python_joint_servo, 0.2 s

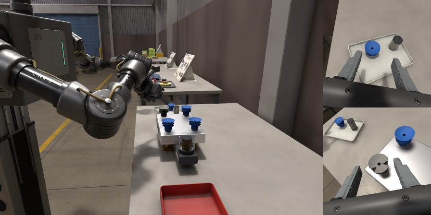R joints 60 3 -61 103 -66 -44 -85, 508 152 176, 38 67 -64, 87 -50 0, 62. L joints -34 63 36 118 -45 -21 -98, 455 557 131, 77 -3 -63, -4 -100 1, 57. Torso joints 755. Camera 603 -762 421, -9 95 -29, 100 9 -1
right.servo_j([1.054, 0.054, -1.067, 1.793, -1.154, -0.766, -1.478])
right.gripper.move(0.062)
left.servo_j([-0.598, 1.106, 0.634, 2.054, -0.790, -0.363, -1.716])
left.gripper.move(0.057)
torso.move(0.755)

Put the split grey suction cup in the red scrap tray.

left.servo_j([-0.594, 1.111, 0.623, 2.056, -0.791, -0.402, -1.690])
